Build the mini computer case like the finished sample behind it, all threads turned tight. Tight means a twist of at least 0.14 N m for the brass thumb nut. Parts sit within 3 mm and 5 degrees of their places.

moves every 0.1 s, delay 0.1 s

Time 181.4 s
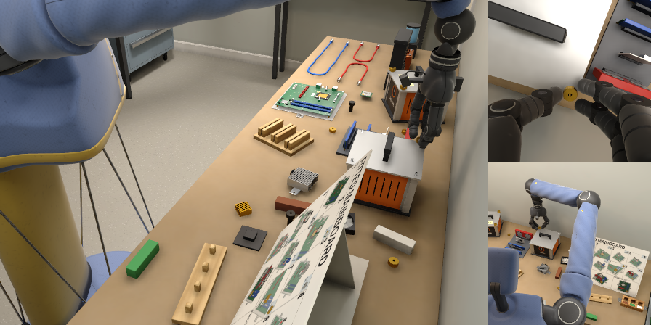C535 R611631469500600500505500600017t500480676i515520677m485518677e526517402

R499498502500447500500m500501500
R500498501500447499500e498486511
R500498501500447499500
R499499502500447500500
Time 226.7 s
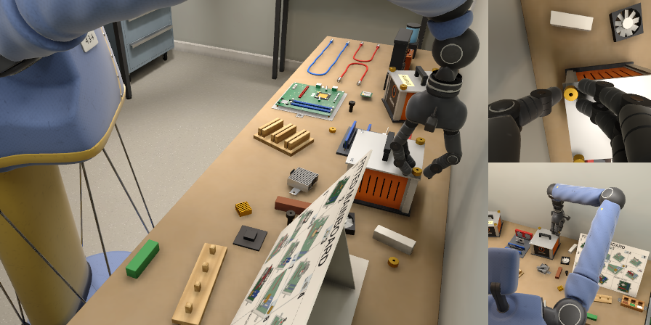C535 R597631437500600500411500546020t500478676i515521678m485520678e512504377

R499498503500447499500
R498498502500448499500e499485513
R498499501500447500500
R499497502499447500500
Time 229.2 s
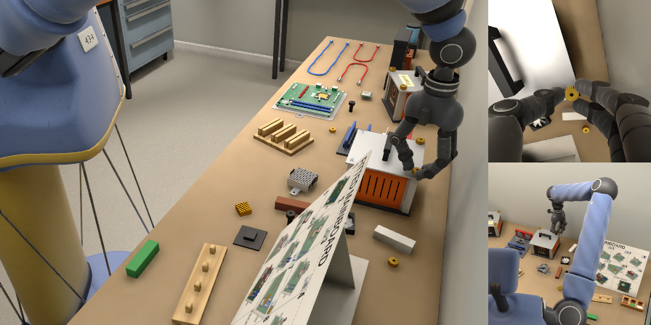C535 R596631437500600500570500429010t500483676i515515677m485515677e510489388

R500499501500541500500t500506498i500495498m500495498
R500499501500551500500t500507498i500494498m500494498
R500499501500552500500t500508497i500493498m500494498
R500498501500552500500t500510496i500492497m500493498
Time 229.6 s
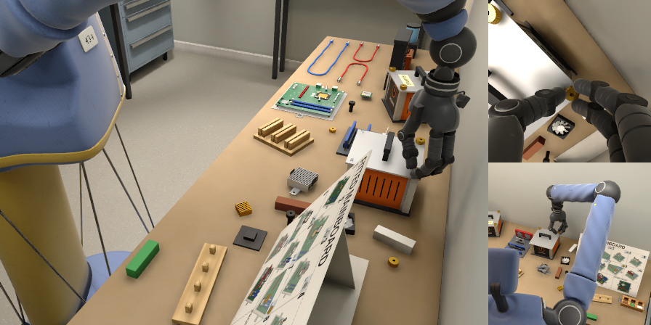C535 R596631437500600500525500403008t500484676i515514677m485513677e511495383

R500499501500552500500i500493497m500494498e505520490
R500499501500551500500t500509496m500495498
R499499501500552500500t500508497i500495498m500496498
R499499500500552500500
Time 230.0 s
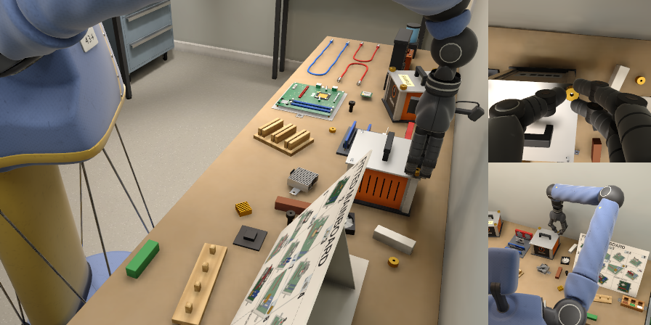C535 R597631437501600500451500413007t500484676i515514677m485512677e512503378

R499499500500552500500e504517494
R499499500500551501500m500496499
R499499500500551501500
R498499500500552500500
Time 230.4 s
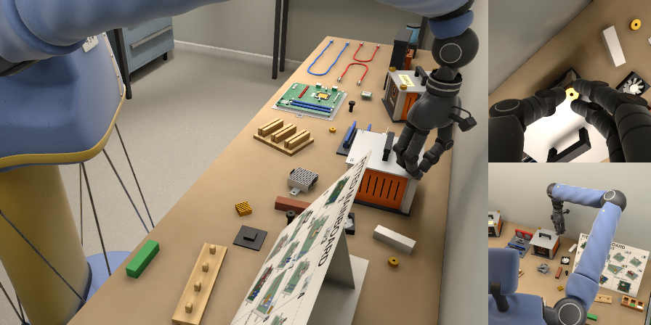C535 R597631437500600500404501471007t500484676i515514677m485512677e513509374

R498499500500552500500e503517494
R498499500500551500500
R498499500500550501500
R497499500500550501500t500507497e503515497
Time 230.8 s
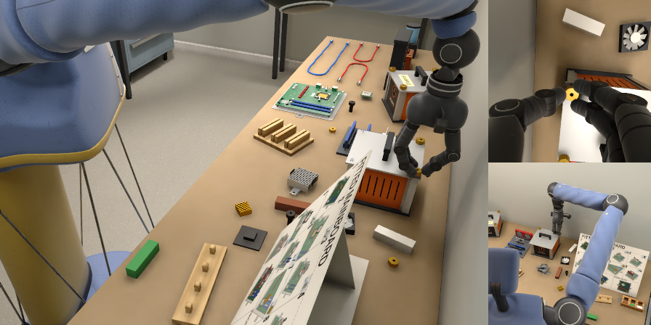C535 R597631436501600500410501544007t500484676i515514677m485512677e513516371

R497499500500549500500
R497499501500550500500
R497499500500550500500e503515497
R497499501500549501500
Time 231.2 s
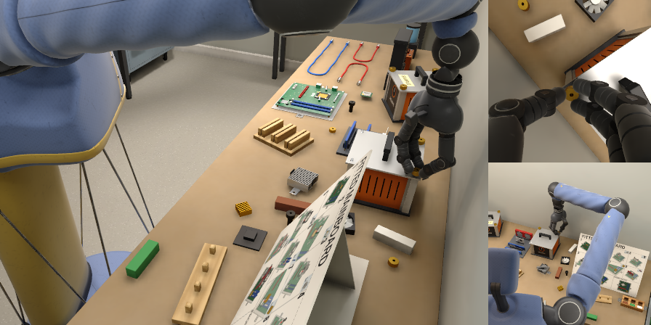C535 R597631436501600500463500593007t500484676i515514677m485513677e514522368

R497499501500549501500e503512499
R497499501500550500500t500508497i500494498m500495498
R497499502500549500500
R497499502500549500500e502512499
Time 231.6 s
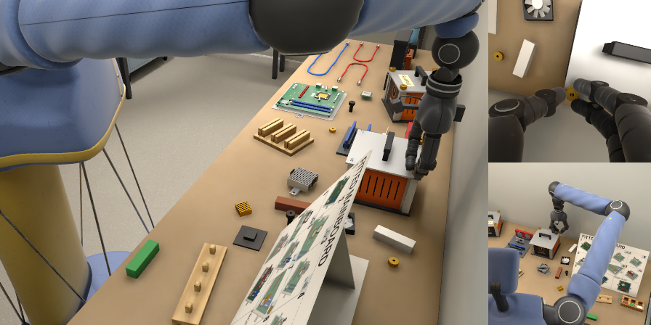C535 R596631436501600500534500594007t500484676i515514677m485513677e514526366

R498499502500549500500
R498499502500548500500e502509500
R498499502500546501500e502504502
R498499502500544500500
